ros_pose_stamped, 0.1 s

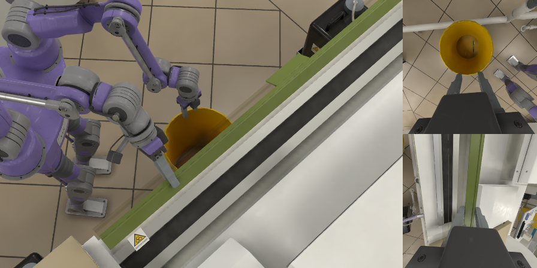R 466 -349 1239, 40 -41 -82, 58 -58 58, 23. L 468 107 629, 0 0 -100, -71 -71 0, 36. Camera 571 -772 2540, -3 38 -92, 100 5 -1
right_pose: {position: {x: 0.4655, y: -0.3492, z: 1.2386}, orientation: {x: 0.881, y: 0.364, z: 0.114, w: 0.280}}
right_gripper: {position: 0.0230}
left_pose: {position: {x: 0.4678, y: 0.1075, z: 0.6294}, orientation: {x: -0.924, y: 0.382, z: -0.002, w: 0.001}}
left_gripper: {position: 0.0357}

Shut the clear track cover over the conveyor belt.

right_pose: {position: {x: 0.4425, y: -0.3259, z: 1.2074}, orientation: {x: 0.858, y: 0.353, z: 0.144, w: 0.345}}
right_gripper: {position: 0.0192}
left_pose: {position: {x: 0.4516, y: 0.1098, z: 0.6764}, orientation: {x: -0.924, y: 0.382, z: 0.000, w: 0.001}}
